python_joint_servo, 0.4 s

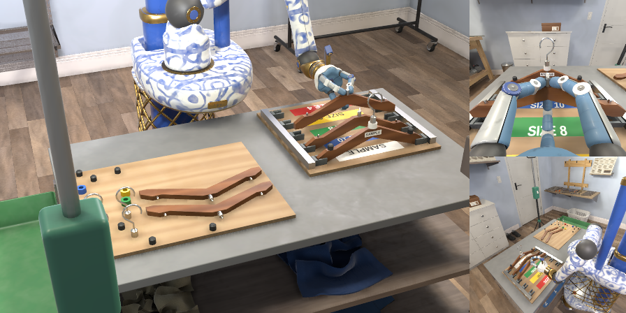R joints -104 68 -25 112 96 -68 116, 369 374 124, 100 0 1, 0 -86 -51, 23, tips 0 -12 146, 11 6 146, -30 17 146. Torso joints 480. Base. Camera 1868 -476 921, -82 28 -51, 33 94 -2
arm.servo_j([-1.820, 1.182, -0.441, 1.962, 1.667, -1.179, 2.032])
arm.gripper.move(0.023)
arm.move_thumb(0.000, -0.012, 0.146)
arm.move_index(0.011, 0.006, 0.146)
arm.move_middle(-0.030, 0.017, 0.146)
torso.move(0.480)
base.move(0.000, 0.000, 0.000)

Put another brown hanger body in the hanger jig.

arm.servo_j([-1.817, 1.210, -0.436, 1.941, 1.674, -1.190, 2.036])
arm.gripper.move(0.008)
arm.move_thumb(0.001, -0.003, 0.142)
arm.move_index(0.001, -0.003, 0.140)
arm.move_middle(-0.021, 0.012, 0.143)
